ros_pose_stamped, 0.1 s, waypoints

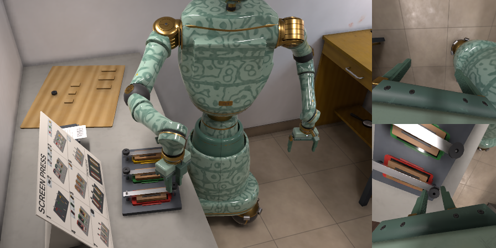R 617 -217 862, 0 -1 -100, -70 71 0, 33. L 83 406 527, 1 0 -100, 0 -100 0, 110. Base. Camera 1432 -195 1744, -79 2 -61, 2 100 0
right_pose: {position: {x: 0.6172, y: -0.2170, z: 0.8618}, orientation: {x: 0.380, y: -0.925, z: 0.003, w: 0.003}}
right_gripper: {position: 0.0326}
left_pose: {position: {x: 0.0833, y: 0.4064, z: 0.5275}, orientation: {x: -1.000, y: 0.001, z: -0.004, w: 0.001}}
left_gripper: {position: 0.1100}
base: {forward: 0.0000, left: 0.0000, turn_left: 0.000}

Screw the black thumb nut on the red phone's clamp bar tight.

right_pose: {position: {x: 0.6167, y: -0.2169, z: 0.8620}, orientation: {x: 0.379, y: -0.925, z: 0.004, w: 0.002}}
left_pose: {position: {x: 0.0831, y: 0.4064, z: 0.5278}, orientation: {x: -1.000, y: 0.000, z: 0.000, w: 0.000}}
